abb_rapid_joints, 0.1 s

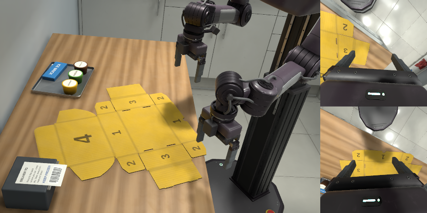R joints -10 0 -20 116 -12 -107 31, 365 -90 173, 0 0 -100, 0 100 0, 110. L joints 17 -4 18 81 -56 -101 40, 511 244 130, 0 0 -100, 0 100 0, 110. Torso joints 945. Base. Camera 1077 735 784, -48 -65 -58, -84 54 10
T_ROB_R: MoveAbsJ [-9.9,0.0,-20.1,116.2,-11.7,-107.2,31.1], vmax, fine, tool0;
T_ROB_R: g_MoveTo 110.0;
T_ROB_L: MoveAbsJ [17.4,-4.3,18.2,80.9,-56.3,-101.1,39.5], vmax, fine, tool0;
T_ROB_L: g_MoveTo 110.0;
Set_torso [945.0];
Set_base [0.0,0.0,0.0];

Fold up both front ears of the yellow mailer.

T_ROB_R: MoveAbsJ [-9.7,-0.2,-20.1,116.7,-11.6,-108.0,30.9], vmax, fine, tool0;
T_ROB_L: MoveAbsJ [17.7,-4.9,18.8,81.3,-56.6,-102.1,39.3], vmax, fine, tool0;
Set_torso [929.6];
